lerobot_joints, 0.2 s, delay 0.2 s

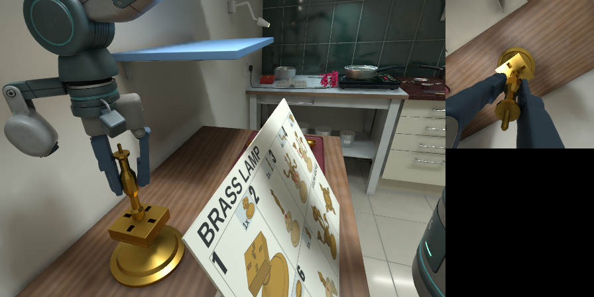R joints -30 53 61 0 66 64, 648 352 179, 0 1 -100, 57 82 0, 26. Torso joints 253. Base. Camera 300 524 412, 53 -72 -45, -82 -57 -5
{"j1.pos": -29.6, "j2.pos": 52.6, "j3.pos": 61.0, "j4.pos": 0.4, "j5.pos": 66.2, "j6.pos": 64.0, "grip.pos": 29, "t1.pos": 252.8, "forward.pos": 0.0, "left.pos": 0.0, "turn_left.pos": 0.0}

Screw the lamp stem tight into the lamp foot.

{"j1.pos": -28.6, "j2.pos": 52.5, "j3.pos": 61.0, "j4.pos": 0.2, "j5.pos": 66.0, "j6.pos": 116.3, "grip.pos": 0, "t1.pos": 252.9, "forward.pos": 0.0, "left.pos": 0.2, "turn_left.pos": 0.0}
